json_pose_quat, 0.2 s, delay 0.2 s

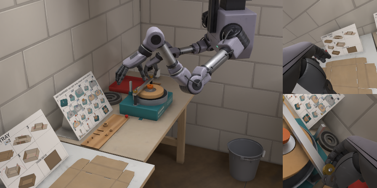R 385 -416 183, 0 1 -100, 100 -9 -1, 22, tips 14 27 124, 22 64 125, 5 66 125, -12 43 56, -28 40 51. L 592 424 527, 0 0 -100, -100 0 0, 96, tips 15 12 123, 26 -105 124, 5 -106 125, -16 -106 122, -40 -102 103. Base. Camera 725 1995 1202, -10 -90 -43, -99 12 -1
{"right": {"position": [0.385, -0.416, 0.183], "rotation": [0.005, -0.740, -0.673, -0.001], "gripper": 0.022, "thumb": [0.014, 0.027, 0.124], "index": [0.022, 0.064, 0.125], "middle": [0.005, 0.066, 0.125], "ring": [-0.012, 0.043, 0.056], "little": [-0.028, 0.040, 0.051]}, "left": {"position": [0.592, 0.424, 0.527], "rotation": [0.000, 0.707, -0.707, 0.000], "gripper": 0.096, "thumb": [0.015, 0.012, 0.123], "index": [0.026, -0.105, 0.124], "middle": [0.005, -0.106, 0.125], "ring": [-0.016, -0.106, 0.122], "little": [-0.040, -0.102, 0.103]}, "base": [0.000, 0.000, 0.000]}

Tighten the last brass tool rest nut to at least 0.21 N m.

{"right": {"position": [0.386, -0.418, 0.183], "rotation": [0.000, -0.949, -0.317, -0.002], "gripper": 0.007, "thumb": [0.018, 0.047, 0.118], "index": [0.021, 0.057, 0.123], "middle": [0.005, 0.056, 0.121], "ring": [-0.012, 0.042, 0.056], "little": [-0.027, 0.040, 0.051]}, "left": {"position": [0.593, 0.425, 0.527]}}
